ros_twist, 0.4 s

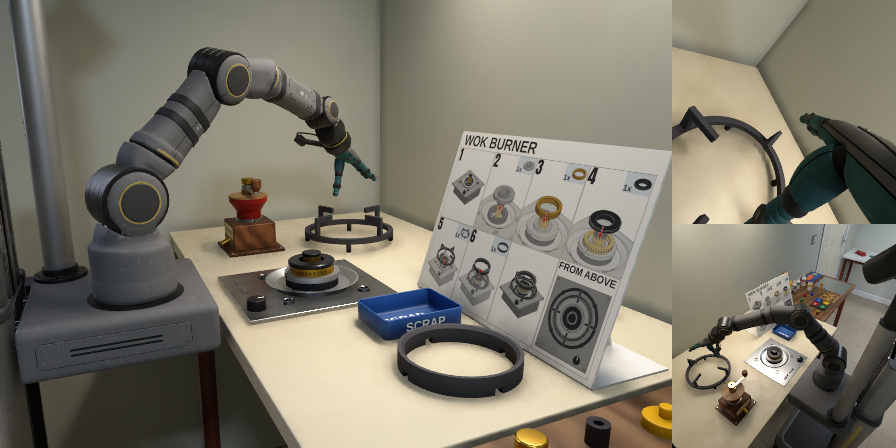R 574 301 994, 2 0 -100, 89 45 2, 81, tips 13 -11 103, 23 120 82, 4 128 87. Base. Camera 31 -932 1222, 37 90 -23, 92 -38 -1

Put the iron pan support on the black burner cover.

twist: {linear: {x: 0.022, y: 0.033, z: -0.063}, angular: {x: 0.01, y: 0.03, z: -0.11}}
gripper: {position: 0.081}
thumb: {thumb_x: 0.000, thumb_y: 0.000, thumb_z: 0.000}
index: {index_x: 0.000, index_y: 0.000, index_z: 0.000}
middle: {middle_x: 0.000, middle_y: 0.000, middle_z: 0.000}
cmd_vel: {linear: {x: 0.000, y: 0.000}, angular: {z: 0.000}}
